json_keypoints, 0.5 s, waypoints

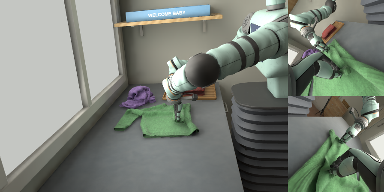R 435 -92 825, 0 0 -100, 8 100 0, 0, tips 12 30 105, 19 39 105, 6 40 106. L 416 63 827, 0 0 -100, -12 99 0, 0, tips 12 -34 105, 14 -46 106, 4 -44 106. Base. Camera 323 1092 1290, 21 -92 -32, -98 -19 -9
{"right": {"points": [434.2, -91.9, 945.4, 433.9, -101.9, 825.4, 435.5, -81.9, 825.4], "thumb": [12.4, 30.3, 105.3], "index": [18.8, 39.1, 104.5], "middle": [5.6, 39.6, 105.6]}, "left": {"points": [415.8, 62.7, 946.8, 414.5, 72.5, 826.8, 416.8, 52.7, 826.8], "thumb": [11.9, -34.3, 105.2], "index": [14.1, -46.1, 105.6], "middle": [4.3, -43.7, 106.0]}, "base": [0.0, 0.0, 0.000]}

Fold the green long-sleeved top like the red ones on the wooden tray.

{"right": {"points": [436.9, -92.2, 941.9, 436.1, -102.1, 821.9, 437.8, -82.2, 821.9], "thumb": [15.4, 54.3, 95.4], "index": [15.2, 25.4, 98.0], "middle": [4.1, 31.6, 100.8]}, "left": {"points": [417.5, 63.1, 944.4, 416.5, 73.3, 824.4, 418.9, 53.4, 824.4], "thumb": [15.0, -57.6, 94.6], "index": [16.0, -30.6, 99.0], "middle": [4.2, -35.1, 101.8]}, "base": [0.0, -0.3, 0.000]}
